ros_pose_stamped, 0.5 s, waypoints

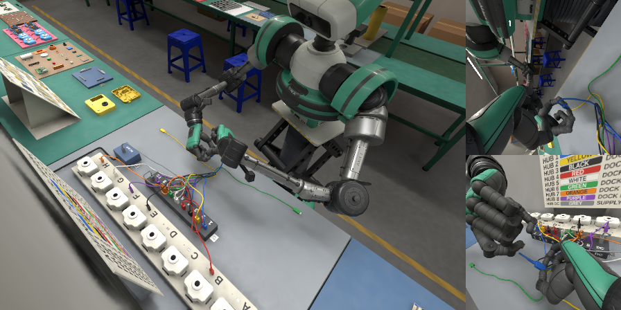R 429 -27 91, -38 63 -68, 86 51 -1, 1, tips 18 36 106, 19 59 108, 6 45 63, -10 42 56, -22 42 51. L 437 -13 171, 36 -65 -67, 86 50 -1, 14, tips 17 -27 107, 17 -67 108, 6 -44 74, -10 -40 66, -21 -39 59. Base. Camera 721 516 796, -39 -55 -74, -85 52 6
right_pose: {position: {x: 0.4293, y: -0.0272, z: 0.0906}, orientation: {x: -0.456, y: -0.795, z: -0.194, w: 0.349}}
right_gripper: {position: 0.0013}
right_thumb: {thumb_x: 0.0179, thumb_y: 0.0359, thumb_z: 0.1056}
right_index: {index_x: 0.0187, index_y: 0.0595, index_z: 0.1077}
right_middle: {middle_x: 0.0064, middle_y: 0.0451, middle_z: 0.0630}
right_ring: {ring_x: -0.0104, ring_y: 0.0422, ring_z: 0.0559}
right_little: {little_x: -0.0221, little_y: 0.0419, little_z: 0.0509}
left_pose: {position: {x: 0.4367, y: -0.0125, z: 0.1706}, orientation: {x: 0.453, y: 0.794, z: -0.208, w: 0.349}}
left_gripper: {position: 0.0136}
left_thumb: {thumb_x: 0.0174, thumb_y: -0.0267, thumb_z: 0.1067}
left_index: {index_x: 0.0174, index_y: -0.0669, index_z: 0.1077}
left_middle: {middle_x: 0.0059, middle_y: -0.0438, middle_z: 0.0742}
left_ring: {ring_x: -0.0102, ring_y: -0.0401, ring_z: 0.0662}
left_little: {little_x: -0.0213, little_y: -0.0391, little_z: 0.0591}
base: {forward: 0.0000, left: 0.0000, turn_left: 0.000}

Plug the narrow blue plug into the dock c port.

right_pose: {position: {x: 0.4294, y: -0.0176, z: 0.0940}, orientation: {x: -0.444, y: -0.789, z: -0.208, w: 0.370}}
right_gripper: {position: 0.0000}
right_thumb: {thumb_x: 0.0198, thumb_y: 0.0530, thumb_z: 0.0953}
right_index: {index_x: 0.0216, index_y: 0.0431, index_z: 0.0980}
right_middle: {middle_x: 0.0064, middle_y: 0.0451, middle_z: 0.0629}
right_ring: {ring_x: -0.0106, ring_y: 0.0422, ring_z: 0.0560}
right_little: {little_x: -0.0217, little_y: 0.0419, little_z: 0.0508}
left_pose: {position: {x: 0.4330, y: -0.0146, z: 0.1491}, orientation: {x: 0.453, y: 0.793, z: -0.210, w: 0.349}}
left_gripper: {position: 0.0134}
left_thumb: {thumb_x: 0.0177, thumb_y: -0.0267, thumb_z: 0.1072}
left_index: {index_x: 0.0173, index_y: -0.0668, index_z: 0.1077}
left_middle: {middle_x: 0.0059, middle_y: -0.0438, middle_z: 0.0741}
left_ring: {ring_x: -0.0103, ring_y: -0.0402, ring_z: 0.0655}
left_little: {little_x: -0.0209, little_y: -0.0392, little_z: 0.0593}
base: {forward: 0.0000, left: 0.0001, turn_left: 0.000}
